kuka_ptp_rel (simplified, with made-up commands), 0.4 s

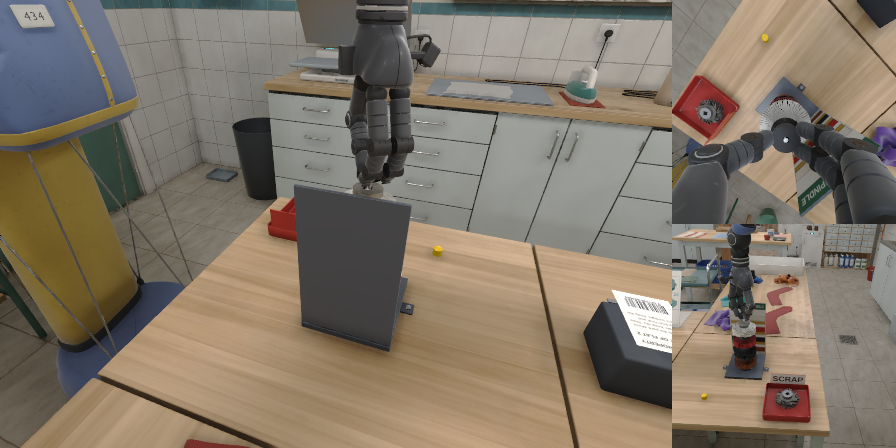R joints 121 26 -134 83 -65 31 -158, 898 -261 263, -1 -1 -100, 52 -86 0, 25, tips 0 -24 176, 15 24 178, -15 24 178. Torso joints 700. Camera 951 -726 460, -18 82 -54, 98 22 1

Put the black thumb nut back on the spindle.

PTP_REL {A1 -0.56, A2 0.09, A3 0.06, A4 0.20, A5 0.40, A6 -0.57, A7 0.32}
GRIP(10.0)
SET_thumb({thumb_x 0.0, thumb_y -0.4, thumb_z 0.2})
